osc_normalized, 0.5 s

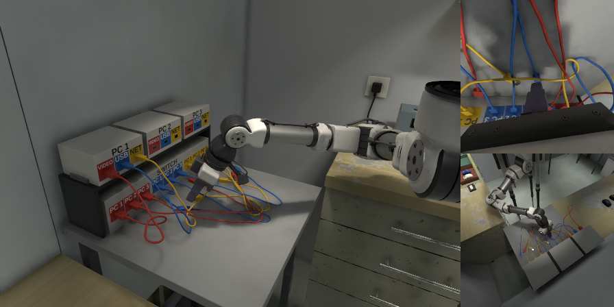R 760 28 45, 41 29 -87, -57 82 0, 0. Base. Camera 250 507 502, 56 -71 -43, -77 -63 3

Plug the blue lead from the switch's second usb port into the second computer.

[0.019, 0.015, -0.088, 0.000, 0.000, 0.000, 0.51, 0.000, 0.000, 0.000]
